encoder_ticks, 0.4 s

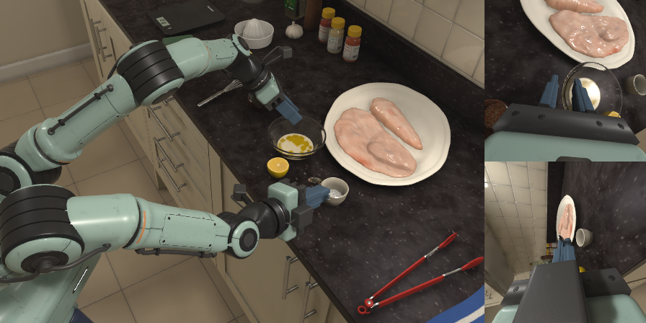R joints -40 57 -10 81 134 26 -81, 533 289 1029, 54 80 -27, 11 -38 -92, 1. L joints 0 43 -79 89 92 58 98, 429 583 970, 65 13 -75, 37 -92 16, 29. Torso joints 340. Camera 551 -339 1722, -19 68 -70, 96 26 0
1594,2693,1934,2965,3572,2342,1125,1,2042,2543,1146,3062,3093,2703,3167,29,340

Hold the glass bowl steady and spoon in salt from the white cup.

1276,2802,1569,2929,3939,2184,1123,0,2042,2542,1146,3062,3093,2703,3168,29,340
